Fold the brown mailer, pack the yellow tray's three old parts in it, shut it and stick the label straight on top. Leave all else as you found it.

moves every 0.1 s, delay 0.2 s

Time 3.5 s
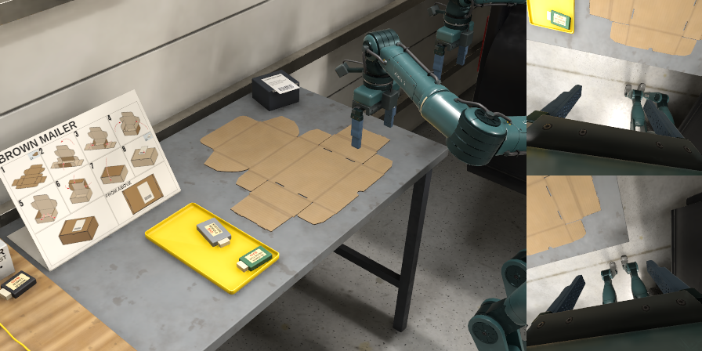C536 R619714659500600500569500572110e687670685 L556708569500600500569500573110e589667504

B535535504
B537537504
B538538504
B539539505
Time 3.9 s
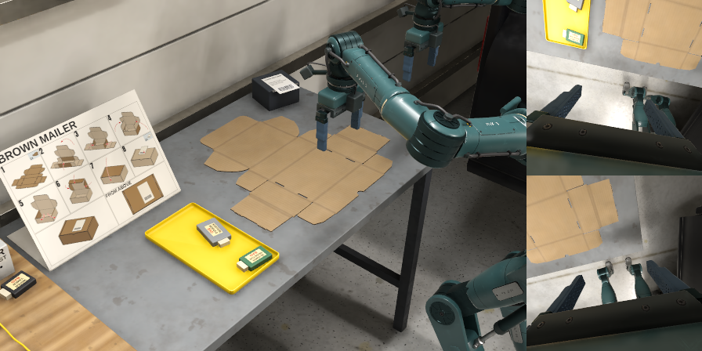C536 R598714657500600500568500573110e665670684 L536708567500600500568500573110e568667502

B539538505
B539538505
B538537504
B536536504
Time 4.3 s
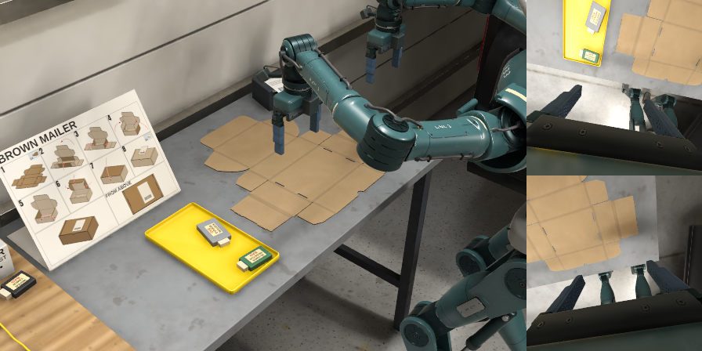C536 R573714655500600500567500574110e639670683 L512708564500600500567500574110e546667499

B534534504
B532532504
B529529503
B526526503
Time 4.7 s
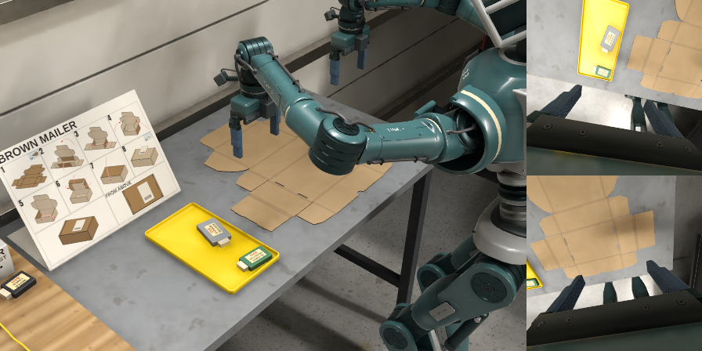C536 R550714653500600500566500575110e617670682 L491708561500600500566500575110e526667497

B523522503
B519518502
B515515501
B511511501
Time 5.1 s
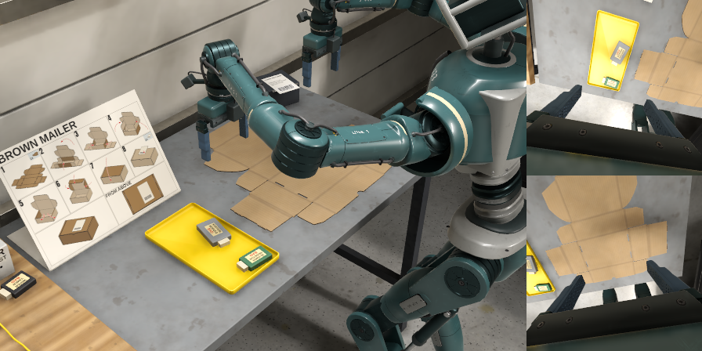C536 R534714651500600500565500576110e602670681 L476708559500600500565500576110e512667495

B506506501
hold
hold
hold
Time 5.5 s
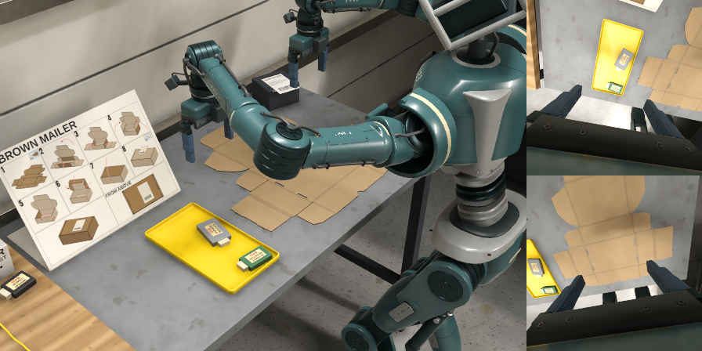C536 R528714651500600500565500576110e597670681 L470708558500600500565500576110e508667495

hold
hold
R500500499
R500501497498501500500
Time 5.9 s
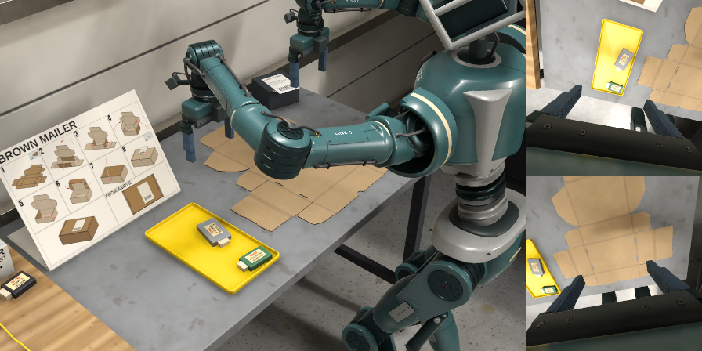C536 R529714651500600500565500576110e598670681 L470708558500600500565500576110e508667495

R499502493495503501500
R498503489492505501500e502502502
R498503484490507502500e502500502
R497502479486509502500e502503503
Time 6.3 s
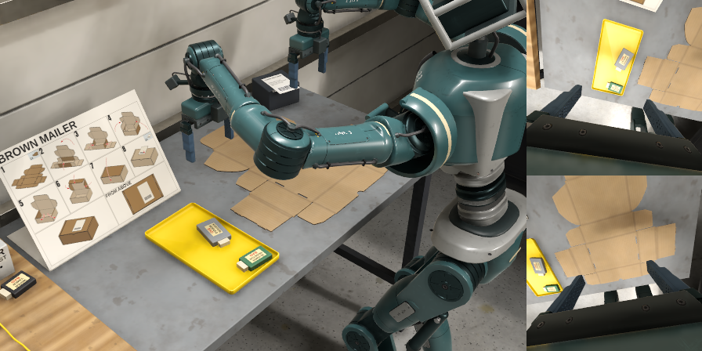C536 R528715649499600495567504574110e598671681 L470708558500600500565500576110e508667495

R497501475483511501500e503506504
R496499472480514500500e503506504
R495495468477516499500e505506505
R494491466474519498500e506507506
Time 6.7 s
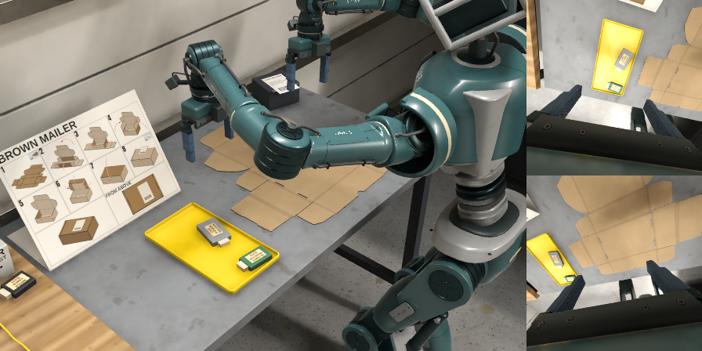C536 R527716639496596474577520560110e599673683 L470708558500600500565500576110e508667495

R493486466471521496500e508508507
R491481467468524493500e508510507
R488474469465526490500e508511507
R486469474463528487500e508510507
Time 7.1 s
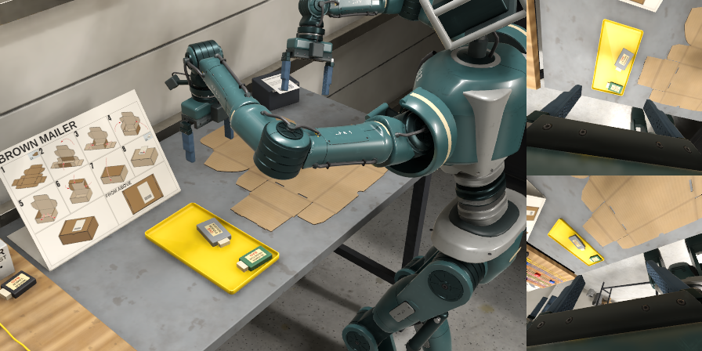C536 R525711625488580441592532524110e602676685 L470708558500600500565500576110e508667495

R483464482460529483500e511511508
R479461491457530479500e509513507
R476461502455530475500e510512507
R473464514453530472500e511512507
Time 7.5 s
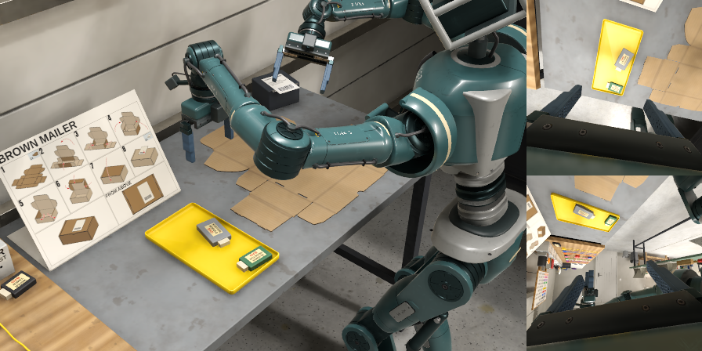C536 R518697615470543415595508471110e606680688 L470708558500600500565500576110e508667495

R471469527451530469500e512513507
R470478538449529466500e513516508
R470489548447528464500e514515507
R473503555446527463500e513513506
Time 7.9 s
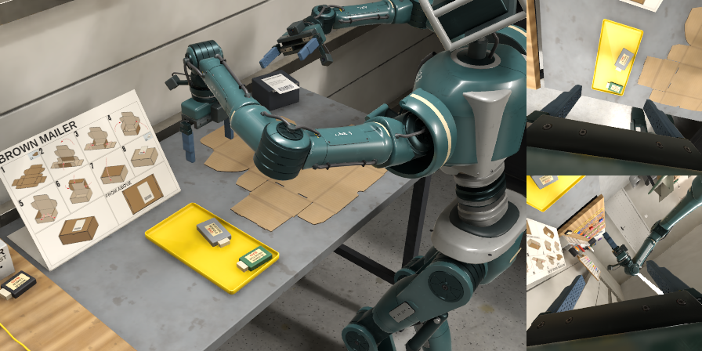C536 R506683622441503419563439452110e611685692 L470708558500600500565500576110e508667495

R477519559445527462500
R484533559444527461500
R493547557444527461500
R503559551445526461500
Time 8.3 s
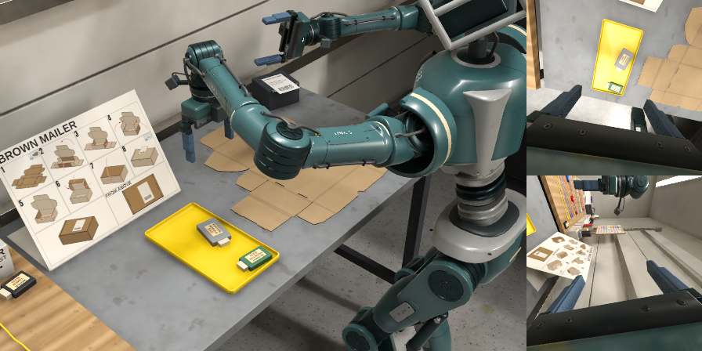C536 R495687646412494454503400508110e617691694 L470708558500600500565500576110e508667495

R513568544446527461500
R523574535448528460500
R533574527453528461500
R541567523461528463500
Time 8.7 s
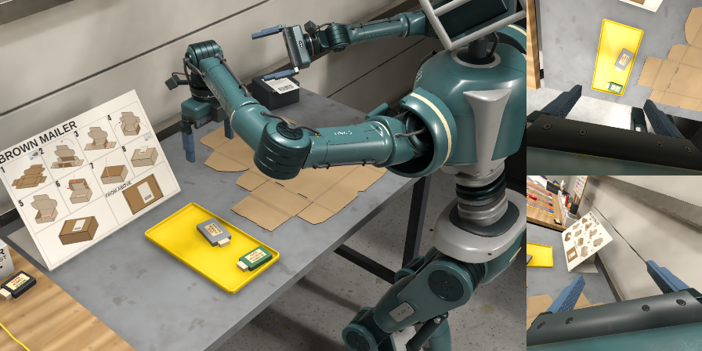C536 R499717668407533487473459587110e623695696 L470708558500600500565500576110e508667495

R544556522471527466500
R544543522480524469500
R544532524486522472500e509499502
R543522525490520475500e507501501
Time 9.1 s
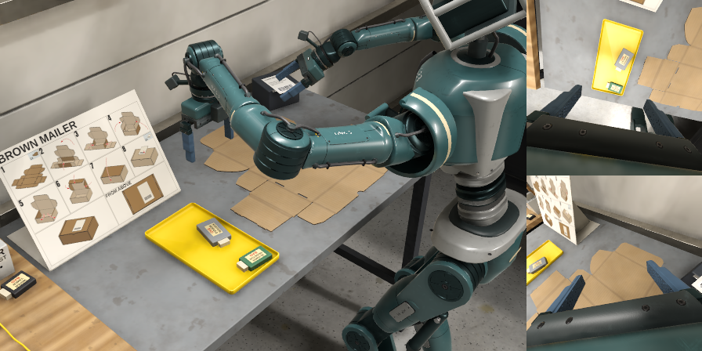C536 R515740677427569495501507600110e629697697 L470708558500600500565500576110e508667495

R542516523493518477500e505500501
R541512520495516478500e504498501
R539508517496515480500e504498501
R537505515496514482500
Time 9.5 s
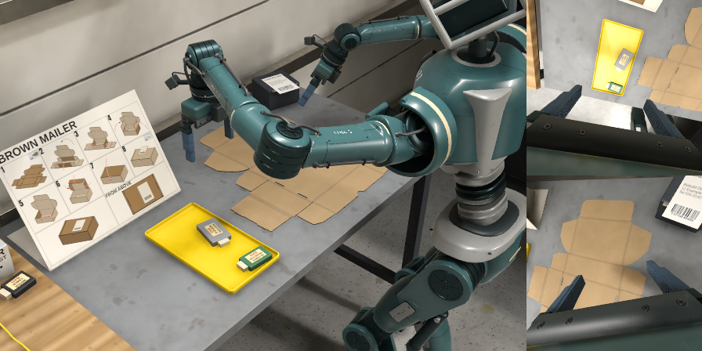C536 R533749687457590501533515593110e632697698 L470708558500600500565500576110e508666495

R534502512497512484500
R530500509498510485500
R526499507498509487500e501501500
R523499505498508489500e502503500
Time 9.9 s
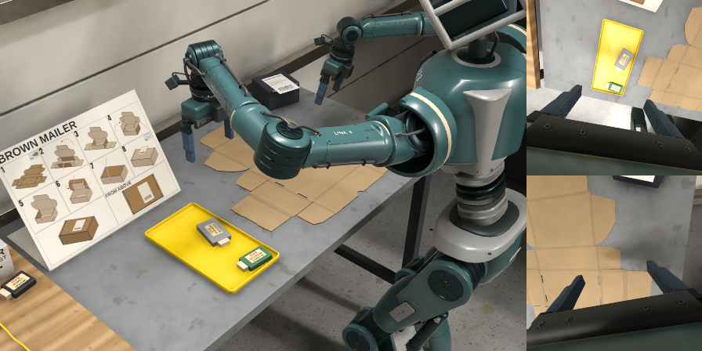C536 R549751692482598502554509584110e635695698 L470708558500600500565500576110e508666495

R519499504498506491500e503501500
R514499503499504494500e503497501
R509499501499503496500e502497501
R505499500
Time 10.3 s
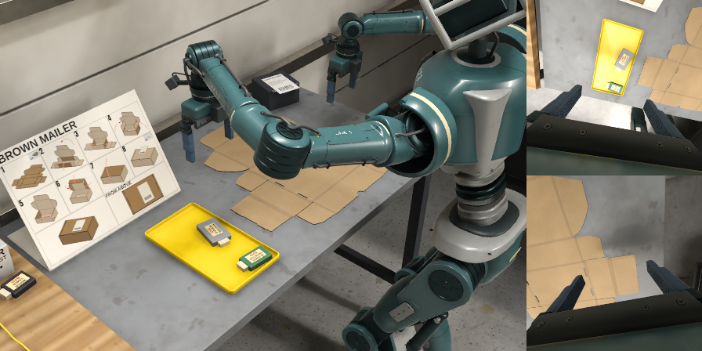C536 R558751695497600500564502577110e636695699 L470708558500600500565500576110e508666495

R502499501500501499500
R500500500500500499500
R500500500
hold
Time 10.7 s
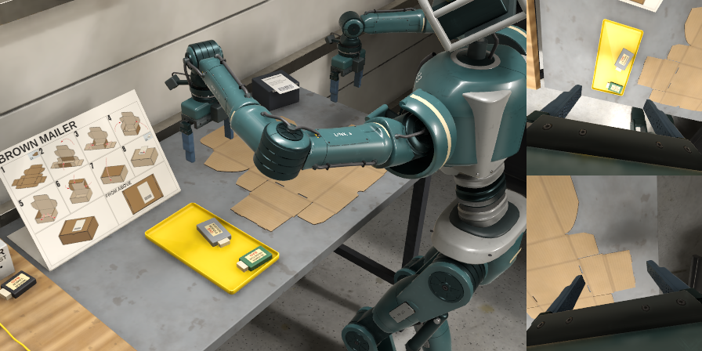C536 R560750695500600500566500575110e636695699 L470708558500600500565500576110e508667495

hold
hold
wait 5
R498504499500500500460 L502509508500500500460
R497508498500500500460 L504520518500500500460
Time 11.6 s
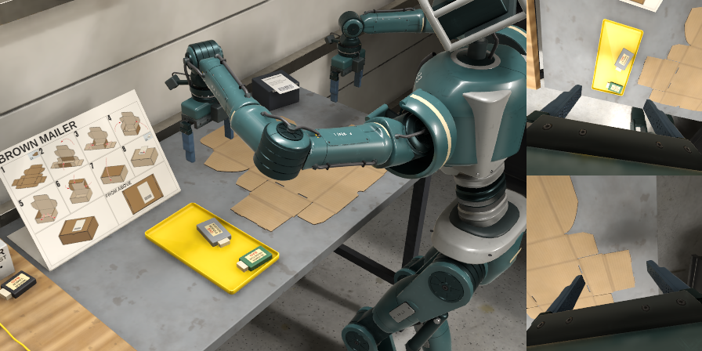C536 R560750695500600500565500576110e636695699 L470708558500600500565500576110e508667495

R495513498500500500460 L506531527500500500460
R494516497500500500460 L508537533500500500460
R494517497500500500460 L509540536500500500460
R494517497500501500460 L509541536501500500460
